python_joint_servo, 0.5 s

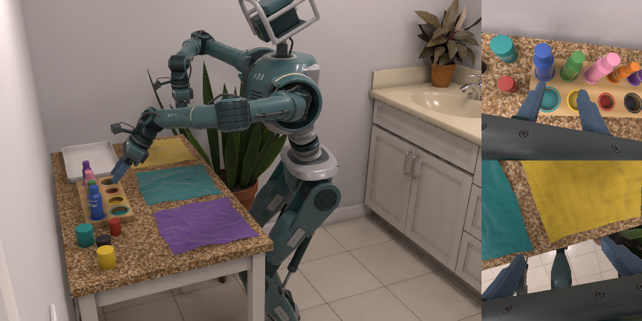R joints 109 50 -102 124 -78 86 -114, 365 -176 160, 0 0 -100, 11 -99 0, 110. L joints 105 45 -114 101 61 -58 70, 598 227 134, 61 4 -79, 5 -100 -1, 47. Torso joints 364. Base. Camera 478 1645 785, -17 -90 -40, -98 19 -1
right.servo_j([1.910, 0.875, -1.781, 2.160, -1.362, 1.495, -1.997])
right.gripper.move(0.110)
left.servo_j([1.833, 0.791, -1.988, 1.755, 1.069, -1.005, 1.218])
left.gripper.move(0.047)
torso.move(0.364)
base.move(0.000, 0.000, 0.000)

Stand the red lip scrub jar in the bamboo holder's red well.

right.servo_j([1.912, 0.874, -1.780, 2.159, -1.360, 1.498, -1.997])
left.servo_j([1.846, 1.007, -2.055, 1.856, 0.992, -0.970, 1.219])
left.gripper.move(0.050)
torso.move(0.363)
